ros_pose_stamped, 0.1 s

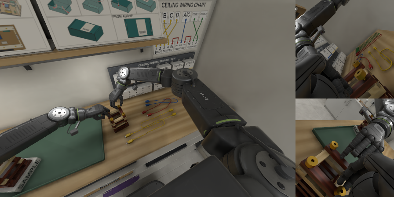R 556 -43 124, 0 0 -100, -28 96 0, 15, tips 12 24 105, 20 53 105, 5 51 106, -8 34 55, -18 33 50. L 511 25 117, 7 -48 -87, -11 87 -49, 0, tips 17 -37 68, 14 -41 105, 5 -37 63, -8 -34 56, -19 -33 50. Base. Head -25 44. Camera 124 -36 567, 65 -30 -69, -42 -91 0
right_pose: {position: {x: 0.5565, y: -0.0431, z: 0.1243}, orientation: {x: 0.143, y: -0.990, z: -0.002, w: 0.001}}
right_gripper: {position: 0.0153}
right_thumb: {thumb_x: 0.0122, thumb_y: 0.0240, thumb_z: 0.1050}
right_index: {index_x: 0.0196, index_y: 0.0526, index_z: 0.1054}
right_middle: {middle_x: 0.0051, middle_y: 0.0511, middle_z: 0.1056}
right_ring: {ring_x: -0.0081, ring_y: 0.0339, ring_z: 0.0554}
right_little: {little_x: -0.0182, little_y: 0.0328, little_z: 0.0503}
left_pose: {position: {x: 0.5114, y: 0.0249, z: 0.1170}, orientation: {x: -0.062, y: 0.966, z: -0.250, w: 0.018}}
left_gripper: {position: 0.0000}
left_thumb: {thumb_x: 0.0175, thumb_y: -0.0374, thumb_z: 0.0676}
left_index: {index_x: 0.0143, index_y: -0.0409, index_z: 0.1048}
left_middle: {middle_x: 0.0050, middle_y: -0.0366, middle_z: 0.0626}
left_ring: {ring_x: -0.0079, ring_y: -0.0336, ring_z: 0.0557}
left_little: {little_x: -0.0185, little_y: -0.0327, little_z: 0.0499}
base: {forward: 0.0000, left: 0.0000, turn_left: 0.000}
head: {pan: -0.435, tilt: 0.767}

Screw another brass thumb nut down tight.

right_pose: {position: {x: 0.5581, y: -0.0420, z: 0.1231}, orientation: {x: 0.143, y: -0.990, z: -0.002, w: 0.002}}
right_gripper: {position: 0.0122}
right_thumb: {thumb_x: 0.0122, thumb_y: 0.0244, thumb_z: 0.1048}
right_index: {index_x: 0.0196, index_y: 0.0476, index_z: 0.1054}
right_middle: {middle_x: 0.0051, middle_y: 0.0501, middle_z: 0.1056}
right_ring: {ring_x: -0.0081, ring_y: 0.0338, ring_z: 0.0550}
right_little: {little_x: -0.0181, little_y: 0.0329, little_z: 0.0504}
left_pose: {position: {x: 0.5111, y: 0.0268, z: 0.1002}, orientation: {x: -0.061, y: 0.969, z: -0.241, w: 0.016}}
left_thumb: {thumb_x: 0.0174, thumb_y: -0.0366, thumb_z: 0.0676}
left_index: {index_x: 0.0202, index_y: -0.0155, index_z: 0.0890}
left_middle: {middle_x: 0.0049, middle_y: -0.0366, middle_z: 0.0625}
left_ring: {ring_x: -0.0079, ring_y: -0.0336, ring_z: 0.0556}
left_little: {little_x: -0.0187, little_y: -0.0322, little_z: 0.0503}
base: {forward: 0.0000, left: -0.0001, turn_left: 0.000}
